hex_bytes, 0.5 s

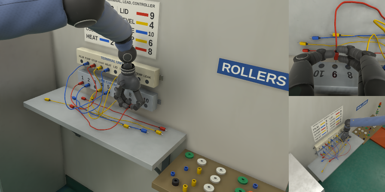R -38 607 1136, 6 99 10, -83 -1 56, 5, tips 0 -16 158, 15 8 160, -15 14 159. Base. Camera 697, 2 43 90, 100 -5 0

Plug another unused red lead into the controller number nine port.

7EF7FC809800800800FFF800800800800800800800800800800800800
